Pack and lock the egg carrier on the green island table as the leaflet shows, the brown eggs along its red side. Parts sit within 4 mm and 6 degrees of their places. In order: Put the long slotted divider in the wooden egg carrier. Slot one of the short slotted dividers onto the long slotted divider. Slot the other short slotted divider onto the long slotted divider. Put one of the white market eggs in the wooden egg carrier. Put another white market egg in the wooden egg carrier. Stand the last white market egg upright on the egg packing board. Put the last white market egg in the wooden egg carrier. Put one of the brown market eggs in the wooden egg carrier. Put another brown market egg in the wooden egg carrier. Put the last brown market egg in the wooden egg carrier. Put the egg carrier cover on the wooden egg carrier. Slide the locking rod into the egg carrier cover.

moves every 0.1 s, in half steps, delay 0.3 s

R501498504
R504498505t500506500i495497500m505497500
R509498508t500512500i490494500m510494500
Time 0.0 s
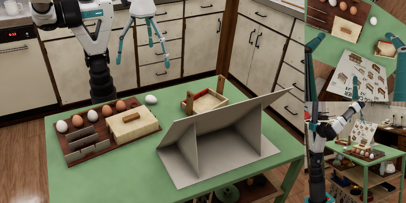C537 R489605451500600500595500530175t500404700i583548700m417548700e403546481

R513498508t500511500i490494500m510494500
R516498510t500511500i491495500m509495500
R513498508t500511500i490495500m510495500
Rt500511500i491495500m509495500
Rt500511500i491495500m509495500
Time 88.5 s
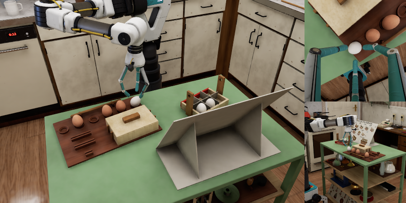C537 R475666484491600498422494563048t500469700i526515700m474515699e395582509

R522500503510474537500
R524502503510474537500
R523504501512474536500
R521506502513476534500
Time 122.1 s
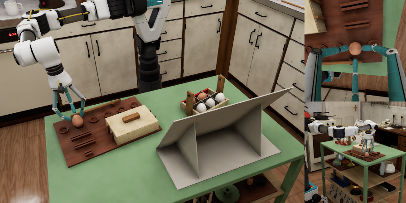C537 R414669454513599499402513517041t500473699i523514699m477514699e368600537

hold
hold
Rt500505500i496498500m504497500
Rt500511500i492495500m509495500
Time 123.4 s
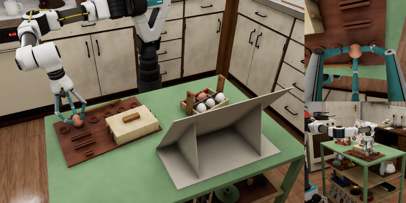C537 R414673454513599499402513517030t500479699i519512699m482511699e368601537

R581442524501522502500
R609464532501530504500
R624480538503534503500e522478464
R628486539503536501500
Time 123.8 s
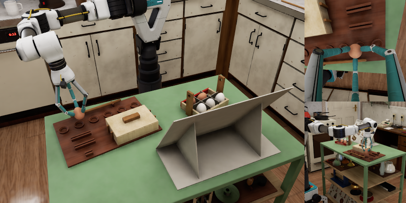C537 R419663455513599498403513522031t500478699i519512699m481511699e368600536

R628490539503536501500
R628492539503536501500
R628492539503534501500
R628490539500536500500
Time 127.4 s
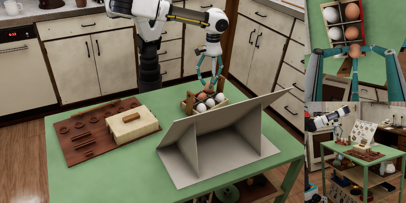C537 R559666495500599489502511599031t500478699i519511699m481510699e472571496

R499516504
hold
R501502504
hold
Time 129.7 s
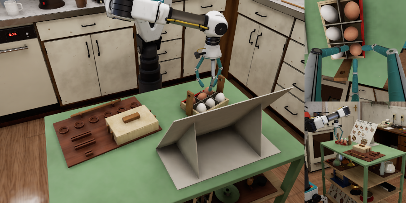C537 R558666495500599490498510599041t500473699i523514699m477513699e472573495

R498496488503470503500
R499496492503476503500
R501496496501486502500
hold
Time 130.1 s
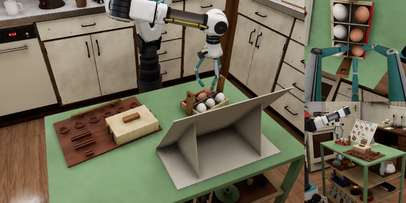C537 R558665492500600492477508597041t500473699i523514699m477513699e471574495

hold
R501498504
hold
hold
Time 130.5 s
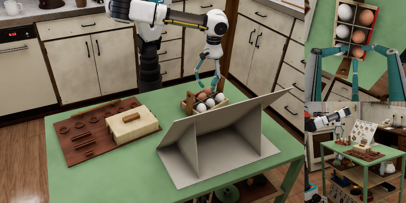C537 R558664491500600493469507595041t500473699i523514699m477513699e470575494

hold
R499498498500490500500t500505500i496498500m504498500
R500498494503480501500t500510500i492495500m509495500
R498498488503468501500t500511500i491495500m510495500
R500496485505462503500t500501500i500499500m501500500
R499496484503456503500t500505498i494496498m506496498
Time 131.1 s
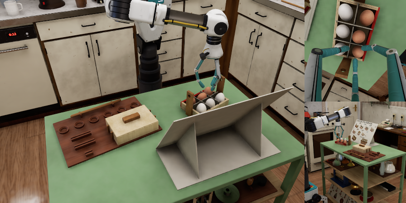C537 R558664491500600493466507594035t500477699i521512699m479512699e470575494

R498496482503456503500t500502500i499499500m501499500
R498498482503454501500t500503501i498499501m503498501
R498496482504456501500i499500501
R499498484504454501500t500503499i495498499m505497499
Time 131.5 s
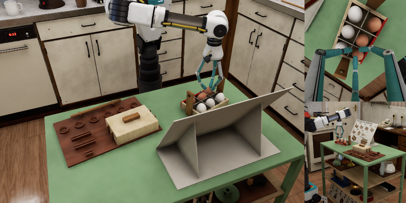C537 R557664488500600495445504583017t500485698i514508698m487507698e470577494

R499498484504456501500t500510497i488493496m512493495
R497504484504456501500t500499500i500500501m499501500
R497508484503462501500e501510497
R499518490503474501500
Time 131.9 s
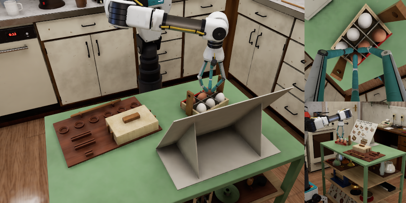C537 R557664484500600498423501564010t500488699i510506698m491505699e469579493

R501524497500486500500t500499501m498501501
R503524501
R501522502
R501514502
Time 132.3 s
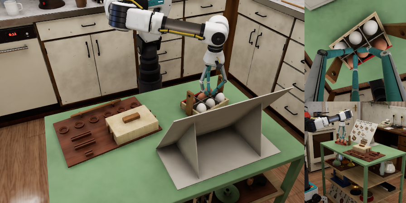C537 R557667482500600500412499547014t500486699i512507700m489507699e469581492

hold
hold
hold
R497496505
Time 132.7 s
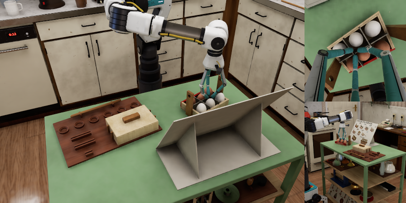C537 R557670481500600500411500546014t500486700i512507700m488507700e469583492

R494496506
R492496507
R492496509
R492496509
R492494509
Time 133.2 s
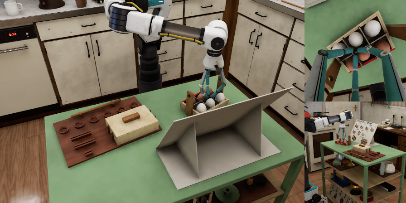C537 R556670482500600500411500546014t500486700i512507700m488507700e468583492

R490494507
R490494507
R490496507
R492496507
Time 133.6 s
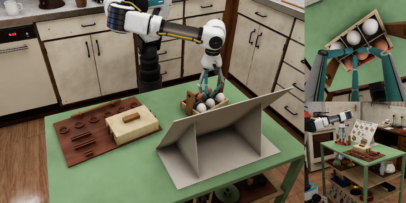C537 R555670483500600500411500546014t500486700i512507700m488507700e467583492

R492496507
R494496506
R496496506
hold
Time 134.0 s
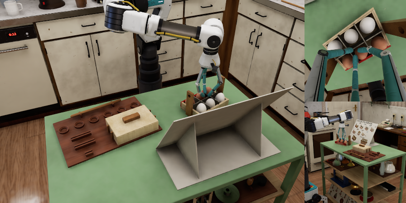C537 R553669484500600500411500546014t500486700i512507700m488507700e465582492

hold
hold
R501484504t500495500i504503500m496503500
R499468503t500489500i509505500m491505500
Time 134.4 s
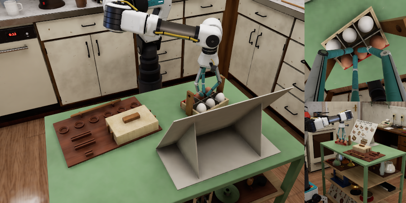C537 R552669484500600500411500546014t500486700i512507700m488507700e464582491

R496440501t500486500i513507500m487507500
R487416498500502500500
R467402488500508500500m495503500
R442402477500514500500
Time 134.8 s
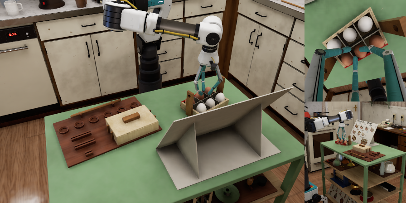C537 R552666484500600500411500546030t500478700i518511700m482511700e464581492

R416426466501520502500
R394456456501522502500e406482503
R384488451501524502500
R379506451500526500500
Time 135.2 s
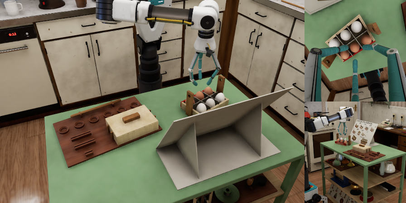C537 R543648480501600500415501552046t500471700i526515700m475515700e454573493

R379514451500528500500
R379518451501526502500
R381518450501526502500
R382518452501526502500e410520521
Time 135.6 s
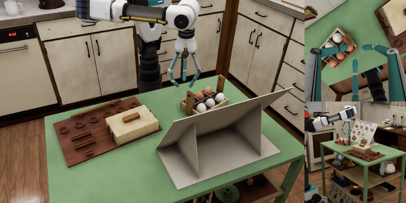C537 R524648472501600500423501563046t500471700i526515700m475515700e439573494

R379518451499528503500e416520525
R379516451498528501500e417518531
R379518451500526500500
R382518452500526500500
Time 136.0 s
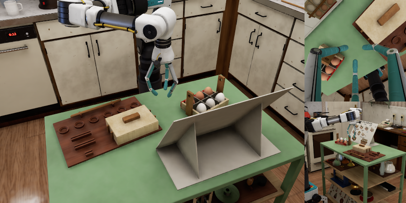C537 R502651462500600500434500575046t500471700i526515700m475515700e422577497

R394522456501524502500
R413528465499520503500
R445532478499512503500
R474530491
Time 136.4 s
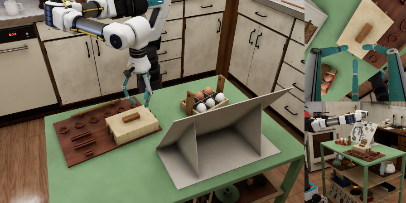C537 R480655453501600500448500585046t500471700i526515700m475515700e407580502

R494518500
hold
hold
hold
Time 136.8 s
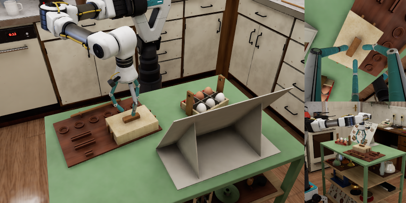C537 R471661449500600500454500589046t500471700i526515700m475515700e401585505

R501506502
R503514501
R503526501
R503532503
R501530504
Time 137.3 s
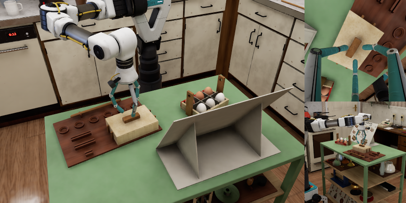C537 R471662449500600500454500589046t500471700i526515700m475515700e401585505

R501522504
R501512502
hold
hold
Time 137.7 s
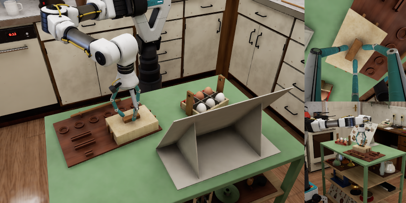C537 R471667449500600500454500589046t500471700i526515700m475515700e401587504

R501496504
hold
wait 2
Rt500507500i495497500m505497500
Rt500512500i490494500m510494500
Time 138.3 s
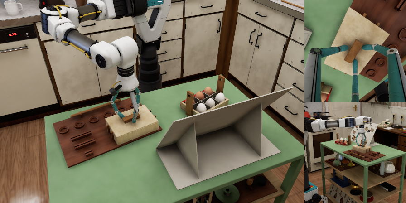C537 R471669449500600500454500589046t500471700i526515700m475515700e401587504

Rt500513500i489494500m511494500
Rt500500499i489494500m501499500
Rt500512495i490492495m510492495
Rt500523491i481485490m522484490
Rt500532488i476480486m530480485
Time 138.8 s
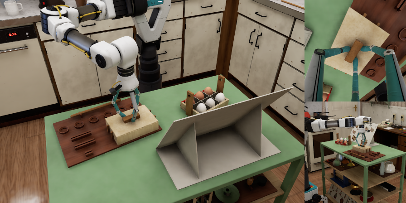C537 R471669449500600500454500589029t500478701i517512700m483512700e401587504

Rt500532488i481479489m520480489
R501490504t500529489i487479491m510479492e502496499
R501478502i480482488m518482489e499492503
R503452503e503482501
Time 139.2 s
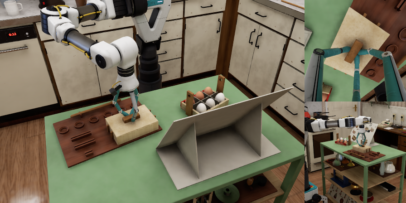C537 R471669449500600500454500589016t500479699i506510696m496510696e401587504

R506424506
R518396509
R533382517500498500500
R556384524500496500500
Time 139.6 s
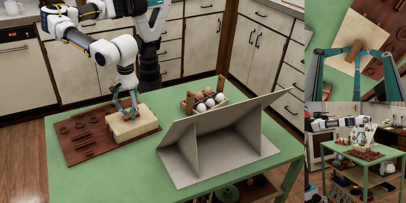C537 R471666449500600500454500589016t500479699i505510696m496510695e401586504

R578398534
R599418542501494502500e563456480
R612442548501494502500e570462477
R622462551500492500500e581464476
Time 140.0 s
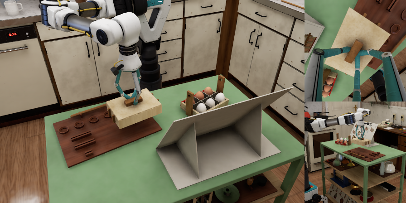C537 R476647451500600500453500588016t500479699i505510696m496510695e404579504

R624480553500494500500i482481489m518481489
R627488554500494500500
R627492554500494500500
R627492554499492498500
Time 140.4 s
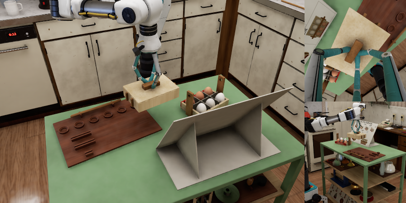C537 R495636458499600500450500587016t500479699i505510696m496510695e417571500

R627492554499492498500
R627492554499492498500e603486492
R627492554500494500500
R622494551500494500500
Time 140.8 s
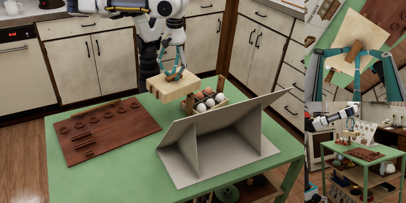C537 R517634467499600500446500584016t500479699i505510696m496510695e434568496

R610498549500494500500
R586508538499494498500
R550518524
R520522510
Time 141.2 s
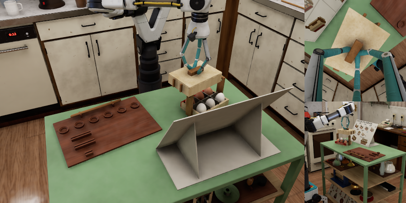C537 R540634476499600500443499582015t500479699i505510696m496510695e454565496

R504514505
hold
hold
Ri483480489m518480489
